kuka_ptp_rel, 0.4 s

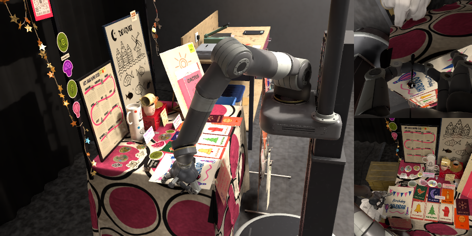R joints -62 62 -25 110 7 22 52, 461 220 7, 14 -30 -94, 91 -33 24, 0, tips 0 -13 158, 30 100 174, 0 9 160, -30 106 171. Torso joints 844. Camera 65 1293 913, 32 -84 -44, -95 -32 -8

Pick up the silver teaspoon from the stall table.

PTP_REL {A1 -0.41, A2 0.41, A3 -0.20, A4 -0.10, A5 0.11, A6 -0.23, A7 0.40}
